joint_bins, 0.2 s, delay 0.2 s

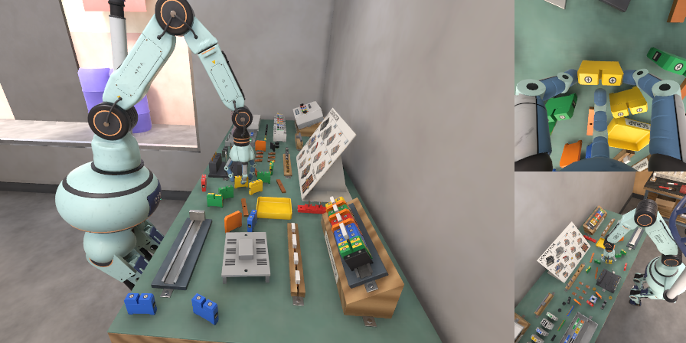R joints -3 25 122 -1 26 23, 392 20 865, 0 0 -100, 95 -32 0, 42, tips 0 -39 147, 33 20 147, -7 4 147. Torso joints 272. Base. Camera 369 -856 1328, 8 90 -44, 100 -8 1

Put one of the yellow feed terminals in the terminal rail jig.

128 128 128 128 128 128 44 128 133 127 125 123 126 128 128 128 128 128 128 128
